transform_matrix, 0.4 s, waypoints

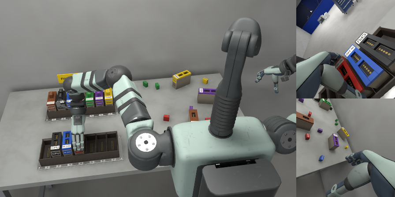R 452 -382 1071, 0 0 -100, 87 49 0, 81, tips 13 -10 103, 18 89 104, 3 90 105, -11 90 102. L 384 459 929, -1 6 -100, 100 -1 -1, 81, tips 14 14 101, 17 -95 101, 3 -94 104, -10 -94 101. Base. Camera -503 283 1873, 76 -11 -64, -15 -99 0
right matrix: -0.488 0.873 -0.003 0.452 0.873 0.488 0.001 -0.382 0.002 -0.002 -1.000 1.071; gripper: 0.081; thumb: 0.013 -0.010 0.103; index: 0.018 0.089 0.104; middle: 0.003 0.090 0.105; ring: -0.011 0.090 0.102
left matrix: 0.014 1.000 -0.010 0.384 0.998 -0.014 0.057 0.459 0.057 -0.011 -0.998 0.929; gripper: 0.081; thumb: 0.014 0.014 0.101; index: 0.017 -0.095 0.101; middle: 0.003 -0.094 0.104; ring: -0.010 -0.094 0.101
base: 0.000 0.000 0.000

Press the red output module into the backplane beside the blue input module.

right matrix: -0.488 0.873 -0.003 0.453 0.873 0.488 0.000 -0.381 0.002 -0.003 -1.000 1.072
left matrix: 0.010 1.000 -0.008 0.383 0.999 -0.010 0.053 0.460 0.053 -0.009 -0.999 0.929; thumb: 0.014 0.015 0.100; index: 0.018 -0.095 0.100; middle: 0.003 -0.093 0.103; ring: -0.010 -0.093 0.101
